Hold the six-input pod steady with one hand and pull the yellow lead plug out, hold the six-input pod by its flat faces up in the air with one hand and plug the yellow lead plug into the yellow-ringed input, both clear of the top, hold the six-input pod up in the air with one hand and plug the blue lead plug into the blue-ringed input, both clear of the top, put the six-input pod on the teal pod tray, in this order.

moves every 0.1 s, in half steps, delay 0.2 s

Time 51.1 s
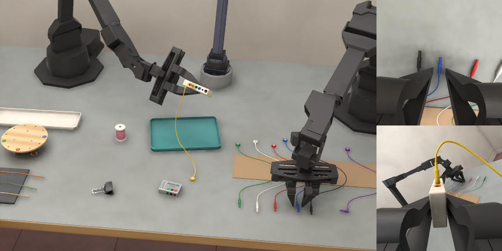C537 R512699566590508457466575443014 L567747511497599510400497495018

L492504495499500503500
hold
hold
L490504497
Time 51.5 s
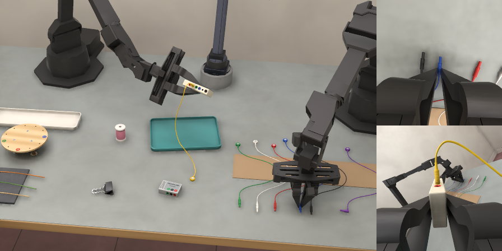C537 R512699566590508457466575443014 L568747511497599510400498494005

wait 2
L493472494498500501500
L495440491496500501500
L493402494496498501500
L488364496491492505500
L481340494484468508500
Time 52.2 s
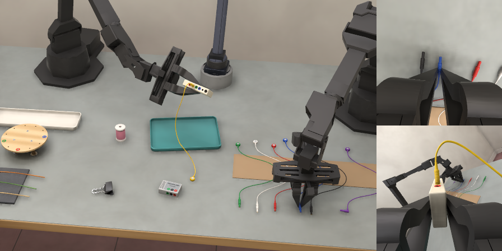C537 R512699566590508457466575443014 L568746511498599513400499494005

L474334499478440510500
L467334504475420513500
L464332511474412516500
L458332520475410520500
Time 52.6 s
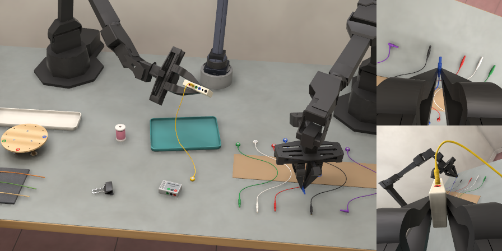C537 R512699566590508457466575443014 L567730511496600509402498478005

L455334527477410523500
L449340536478410527500
L445346542479410531500
L437352549483412534500
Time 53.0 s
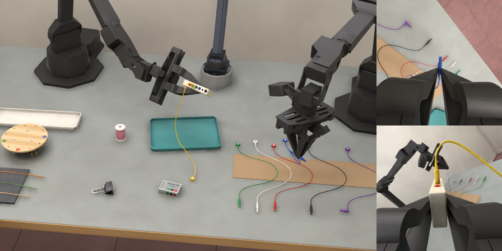C537 R512699566590508457466575443014 L562710514489599495427489432005

L428356554484412538500
L418368562485414540500
L412382567486416543500
L405396571488418547500
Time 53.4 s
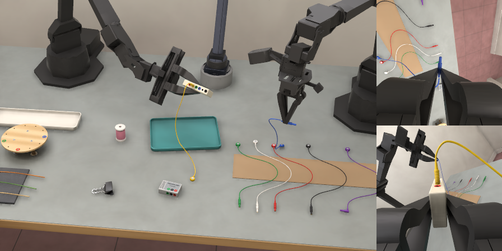C537 R512699566590508457466575443014 L553692521482596481474477406005

L399408573490418553500
L396424577491420557500
L390444579494422558500
L390470577496424559500
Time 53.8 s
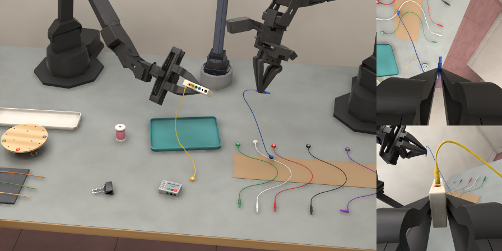C537 R512699566590508457466575443014 L539680531476591467528474408005

L390500570498426558500
L396532564500432558500
L406554558500442553500
L429562543500464536500
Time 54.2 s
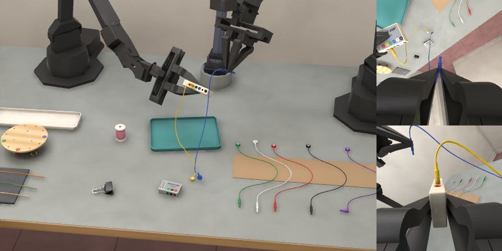C537 R512699566590508457466575443014 L522677544468582453572489432005

L450556527499482520500
L474536510
L487520500
hold
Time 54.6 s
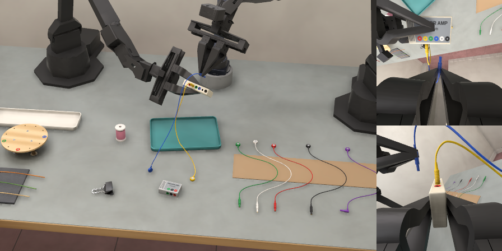C537 R512699566590508457466575443014 L509688552464575445588509453005

hold
hold
hold
hold
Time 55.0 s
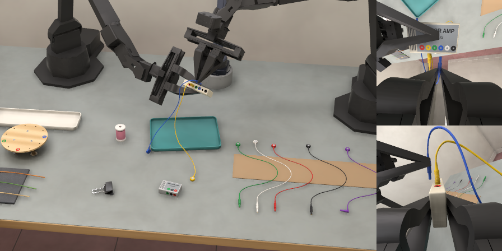C537 R512699566590508457466575443014 L508692552464575445588509454005

hold
hold
hold
hold
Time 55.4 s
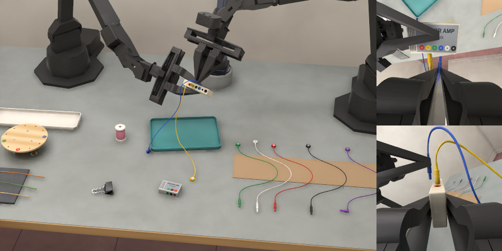C537 R512699566590508457466575443014 L508692552464575444588509454005

hold
hold
hold
hold
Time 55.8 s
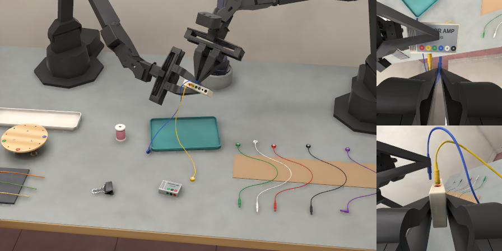C537 R512699566590508457466575443014 L508692552464575444588509454005

hold
hold
hold
hold
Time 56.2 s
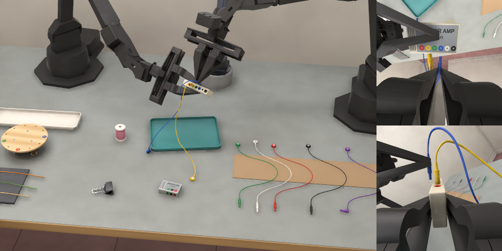C537 R512699566590508457466575443014 L508692552464575444588509454005

hold
hold
hold
hold
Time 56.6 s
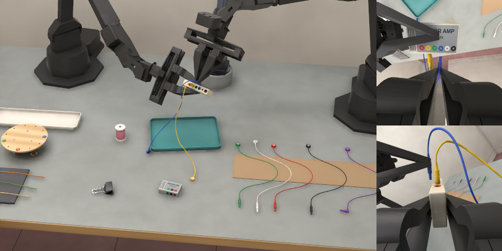C537 R512699566590508457466575443014 L508692552464575444588509454005

hold
R500460504493498492500 L497478497496498508500
R501452508493494486500 L497470492495494510500
R501450508 L500472494497496510500
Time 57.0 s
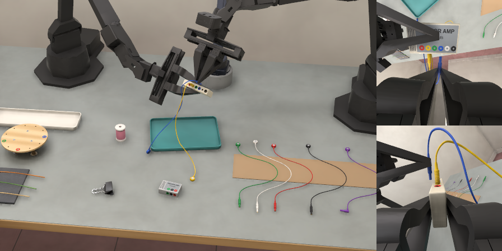C537 R512699566590508457466575443014 L508692552464575444588509454005

R500454504495496487500
L500476500500500504500
hold
hold
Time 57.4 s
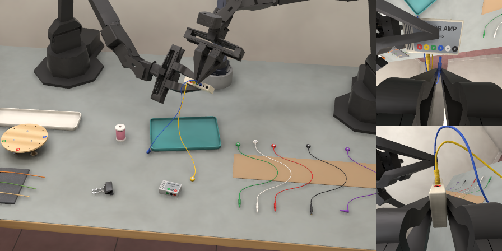C537 R513697567591504459470575441014 L508691551464574443589510456005

R496464495497502492500
hold
hold
R497466497
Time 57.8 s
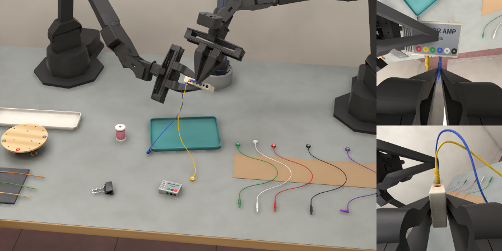C537 R513697567591503459471576441014 L508691551464575444589510456005

hold
hold
hold
hold
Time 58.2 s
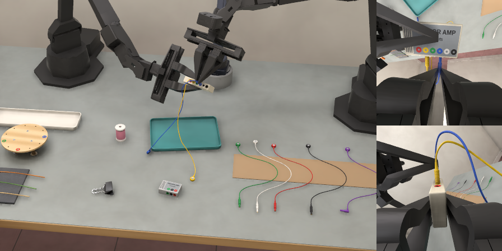C537 R513697567591503459471576442014 L508691551464575444589510456005

hold
hold
hold
hold
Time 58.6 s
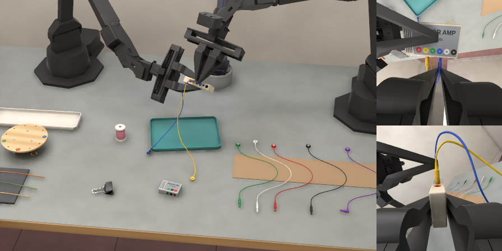C537 R513697567591503459471576442014 L508691551464575444589510456005

hold
hold
hold
hold
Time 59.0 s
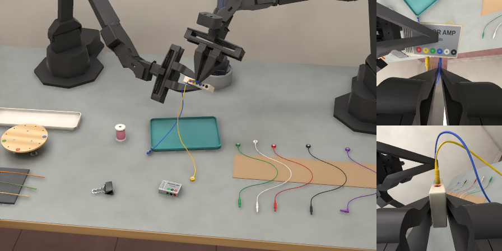C537 R513697567591503459471576442014 L508691551464575444589510456005

hold
hold
hold
hold
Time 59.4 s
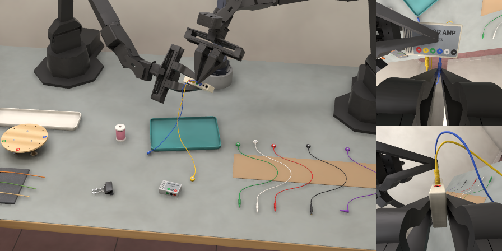C537 R513697567591503459471576442014 L508691551464575444589510456005

R497464497495500493500 L496474500498502507500
R496462495495500491500 L494476502498504507500
R495460491496502489500 L495478504500504504500
R493460488 L500480506
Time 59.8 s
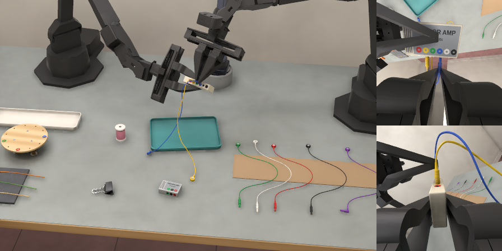C537 R513697567591503459471576442014 L508691551464575444589510456005

R490462484498504490500 L502482510501504502500
R487460481498506490500 L500484513
L499484515
hold
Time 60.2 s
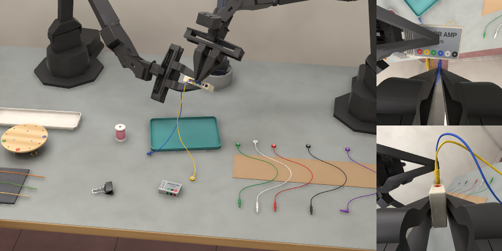C537 R512696567591502459472577442014 L508692552464575444589510455005

R485462482
hold
hold
hold
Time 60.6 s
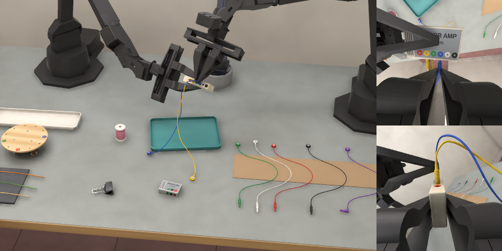C537 R512696567591502458472577443014 L508692552464575445589510455005

hold
hold
hold
hold
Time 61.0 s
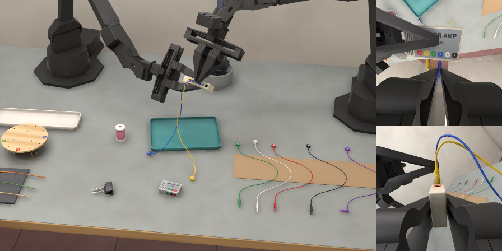C537 R512696567591502458472577443014 L508692552464575445589510455005

R484462480 L499484515
R480458475495508491500 L499486522501504504500
R475454467494510489500 L497490531
R461448451493514488500 L496498548505506502500
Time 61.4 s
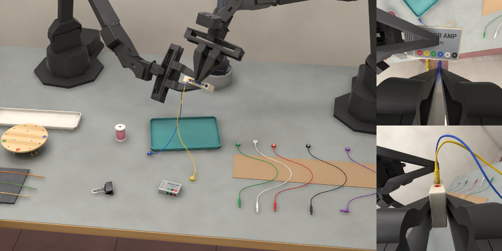C537 R512696567591502458472577443014 L508692552464575445589510455005

R445440433494520485500 L494506566508510499500
R426432414494526483500 L492514582512512498500
R410426399495530481500 L490518593514514497500
R406424396493532481500 L488516594
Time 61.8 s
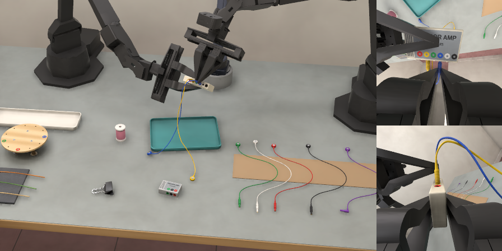C537 R513696567591502458473577443014 L508692552463575445589510455005

R410428399493530481500 L486514588
R431438421494524485500 L486506567508512499500
R452450445494516489500 L489494545503508501500
R469458462495510491500 L493488528501506502500
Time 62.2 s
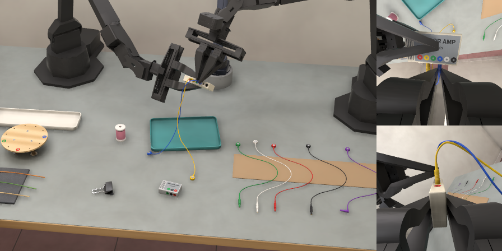C537 R513696567591501458473577443014 L509692553463575445589510455005

R485466476494506496500 L497480514497504503500
R493470488494502496500 L497478503
R501474497495500498500 L498478494495502504500
R502474499 L497478492495500504500
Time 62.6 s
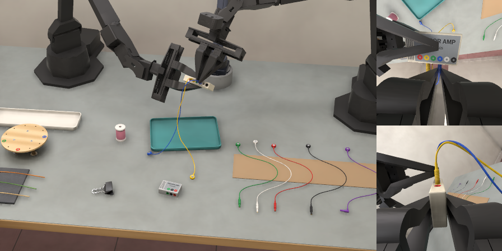C537 R513696567591501459473577443014 L509692553463575445589510455005

L498478490
hold
L499476492
hold
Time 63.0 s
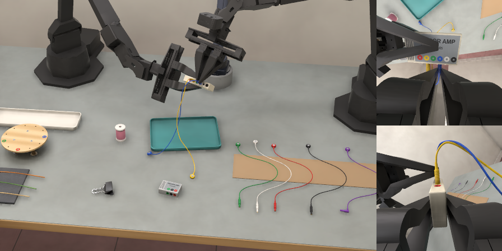C537 R513696567591501458473577443014 L509692553463575445588510454005

hold
hold
hold
R499470496 L500478494
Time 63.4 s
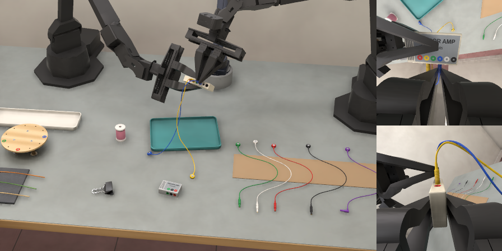C537 R513696567591502458472577443014 L509692553464575445588509454005

R497468492494502496500 L499478496498500505515
hold
R497468492495502493500
L499478498
R498466494 L500476500
L505464507
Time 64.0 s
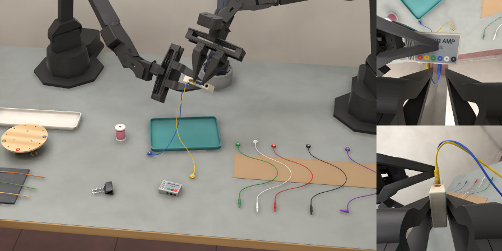C537 R513696567591502458472577443014 L509692553464575445588509454020

L512450515497504503500
L515442522490520497500
L514434527483542489536
L516438526476562481500
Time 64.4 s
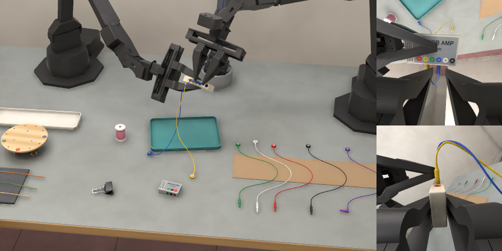C537 R512696567591502458472577443014 L509693553465576445589508455020

L520446527469576475500
L524452525464582473500
L528458524462584473500
L531468521459584477500
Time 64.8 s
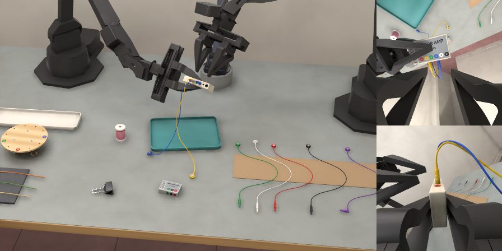C537 R512696567591502458472577443014 L511688557459575449571491430042

L530478517458584477500
L530486512454582481500
L527490509454580481500
L524490506458570485500
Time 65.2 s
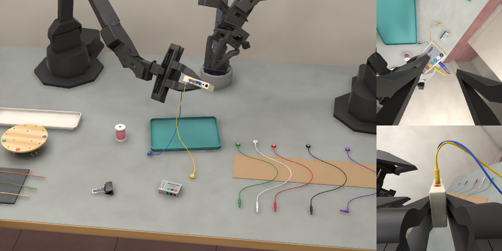C537 R512696567591501458472577443014 L515687561449574456526464410056

L518488504464558490500
L512486504473542495500
L507482502481528501500
L504478500489516504500
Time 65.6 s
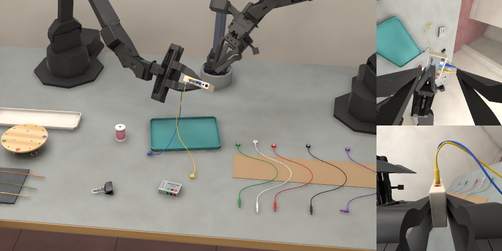C537 R512696567591501458472577443014 L518690563442572462482443420056

hold
hold
hold
hold
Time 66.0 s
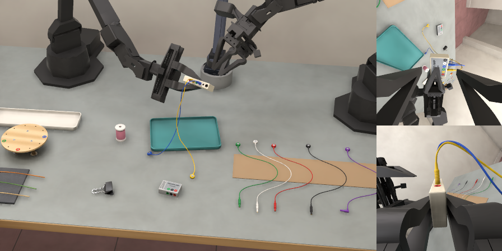C537 R512696567591501458472577443014 L519691563439571465470438427056

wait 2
L487492483500500504500
L474512469501502504500
L462524461505502502500
L461522463506502504496
L467508474
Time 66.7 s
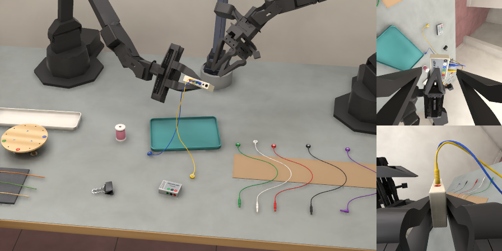C537 R512696567591501458472577443014 L518692562439572466469439427056

L473496484
hold
L486480492498500507500
hold
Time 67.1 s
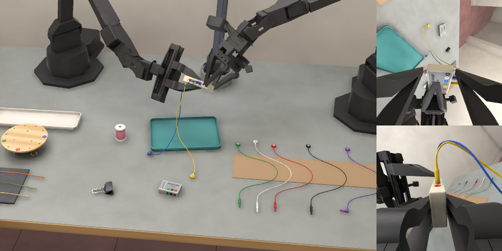C537 R512696567591501458472577443014 L514699558440573469468442425052

hold
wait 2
L493476492498500507460
L493476492498500507460
L493476492498500507460
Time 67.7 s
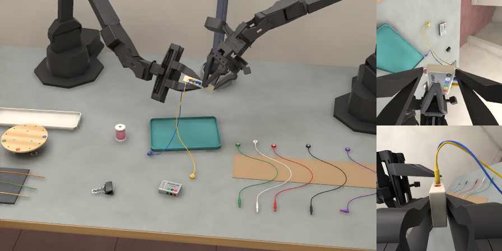C537 R512696567591501458472577443014 L513699558440573469468442425052

L493476492498500505460
L493478494498500505490
L494478496498500505490
L494478496498500505490
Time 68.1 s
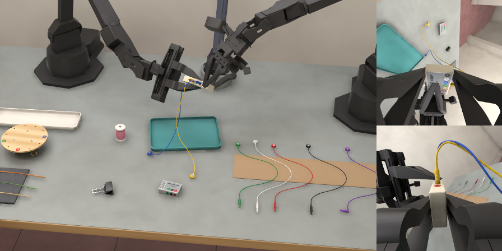C537 R512696567591501458472577443014 L513699558439573469468442425039

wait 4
R498470494494500496524
hold
hold
R498468494
hold
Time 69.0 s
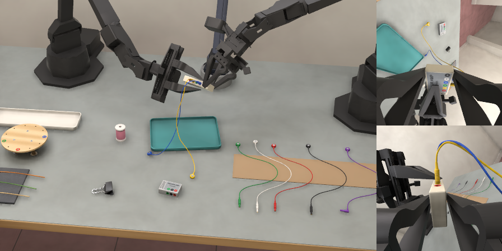C537 R512696567591502458472577443027 L513699558439573469468442425039

hold
R489468500
R471468508
R450468521
R426466531
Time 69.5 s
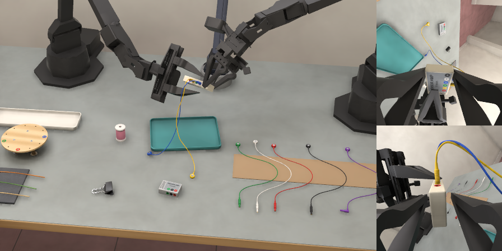C537 R512696567591502458472577443038 L513699558439573469468442425039

R413462541 L492484501501498504500
R403458544 L488492513508494504500
R396456549 L481508530520488501500
R393456550 L473522548530482500500
